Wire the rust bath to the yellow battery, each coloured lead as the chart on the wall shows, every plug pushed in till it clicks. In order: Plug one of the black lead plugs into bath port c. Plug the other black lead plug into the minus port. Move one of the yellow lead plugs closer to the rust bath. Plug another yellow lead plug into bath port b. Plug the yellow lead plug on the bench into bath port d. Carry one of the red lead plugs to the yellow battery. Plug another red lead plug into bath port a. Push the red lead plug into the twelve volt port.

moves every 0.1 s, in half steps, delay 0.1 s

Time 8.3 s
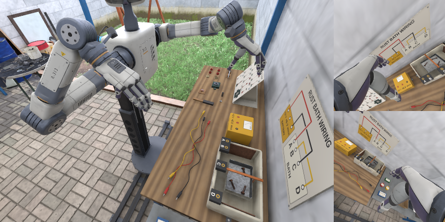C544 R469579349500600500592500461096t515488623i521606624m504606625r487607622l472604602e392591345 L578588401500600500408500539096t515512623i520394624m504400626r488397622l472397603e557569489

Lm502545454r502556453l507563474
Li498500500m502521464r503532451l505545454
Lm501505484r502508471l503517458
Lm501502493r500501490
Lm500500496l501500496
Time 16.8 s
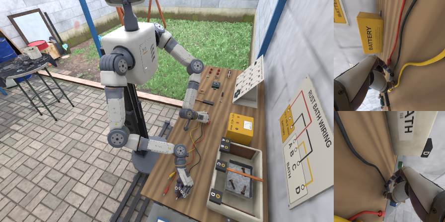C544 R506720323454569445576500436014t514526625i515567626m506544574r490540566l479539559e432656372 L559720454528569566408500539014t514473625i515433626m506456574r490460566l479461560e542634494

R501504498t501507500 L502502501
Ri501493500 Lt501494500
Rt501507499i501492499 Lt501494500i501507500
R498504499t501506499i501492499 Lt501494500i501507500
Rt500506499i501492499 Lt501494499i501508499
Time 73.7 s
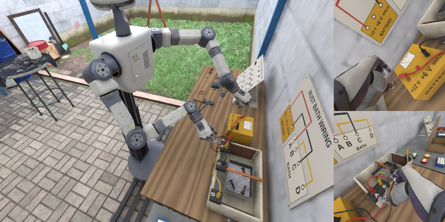C544 R556676378569573502503501400029t515516624i515578625m506543574r490540566l479539560e450655365 L616680438531595509429517568016t515475625i515430626m506456574r490460566l478461560e561594517

R441488476500478500500e428486435 L500502487528514483500t500499500
R441488476501478498500e426482440 L500502487528514483500
R439488475501478498500e424476441 L500504489529514481500
R441486476500478500500 L500502489527514480500e503506469
R441486476500478500500 L498502489526514482500e501516475
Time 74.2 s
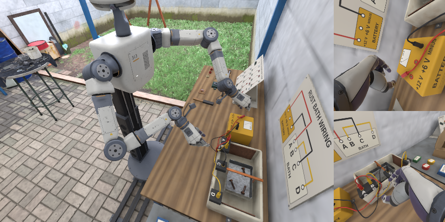C544 R539673372567572516523500403030t515516624i515578625m506543574r490540566l479539560e429649348 L617680435550582527442509581015t515474625i515430626m506456574r490460566l478461560e562592507

R443488476500480500500 L497504490526514482500e501514475
R450490479500482500500 L499504491523512485500e500512477
R463492484502486501500 L500502494517508489500e500512483
R479494492501492498500 L500502496511506493500
R492500499500496500500
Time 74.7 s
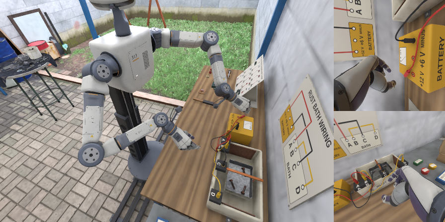C544 R527670368564572526537500407030t515516624i515578625m506543574r490540566l479539560e414639338 L617680433562570536450500587015t515474625i515430626m506456574r490460566l478461560e562595502

hold
hold
L500516500
L500532500
L500548500
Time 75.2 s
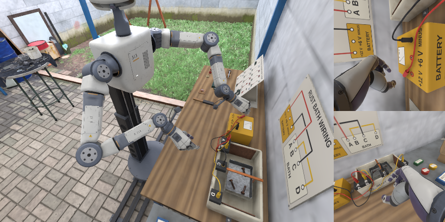C544 R527670368564572526538501407030t515516624i515578625m506543574r490540566l479539560e414639338 L617683434562570536450500587015t515474625i515430626m506456574r490460566l478461560e562596502

L502554501
L499548502500502500500
L500536500t500495500i500504500
L500522500
L499514502t500495500i500504500
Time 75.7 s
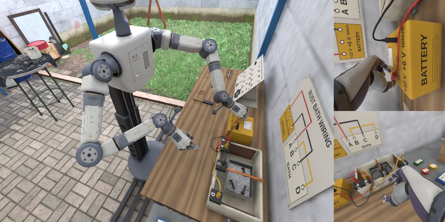C544 R527670368564572526538501407030t515516624i515578625m506543574r490540566l479539560e414639338 L617695434563570535451500587011t515471625i515433626m506456574r490460566l478461560e560605499

Lt500495500i500504500
L500502500t500495500i500504500
Lt500495500i500505500
Lt500495500i500506500
Lt500495500i501507500
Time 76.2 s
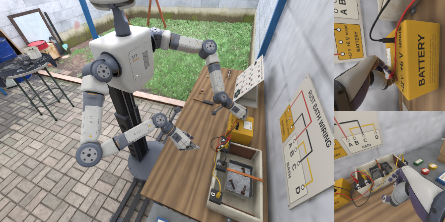C544 R527670368564572526538501407030t515516624i515578625m506543574r490540566l479539560e414639338 L617695434563570535451500587003t515464625i515437626m506456574r490460566l478461560e560606499

Li501508500
Lt501495498i502508497l501500499
Lt501489496i502513495m500500497r500500498l501500497
Lt502484494i503517493r500500497
Lm500500497
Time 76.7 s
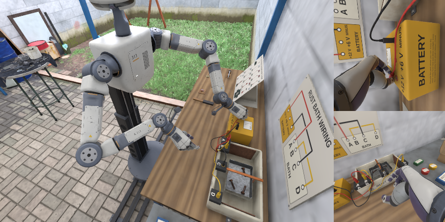C544 R527670368564572526538501407030t515516624i515578625m506543574r490540566l479539560e414639338 L617695434563570535451500587000t515463625i515439626m506456572r490460564l479461558e560606499

Lm500500497r500500497l501500497
Lm500500497r500500497
Lt502484494i503518494m500500497
L500496500497498501500t502483493i503519493m500500497r500500497l500500498
L500490500495496502500t502482493m500500497l500500498
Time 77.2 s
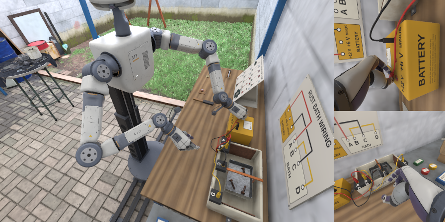C544 R527670368564572526538501407030t515516624i515578625m506543574r490540566l479539560e414639338 L617695434562570535451501587000t515462624i515440626m506456568r490460560l479461554e560606499

L501478498489492502500t502485494i503517494m500500497r500499497l500499498e504488506
L499470497483488504500t501490497i502511496m500500497l500499498
L498470499478484507500t501492498i502510497m500500497
L497476503474482507500m500499498r500499499l500499499
L495484507471480508500t501491497r499498499
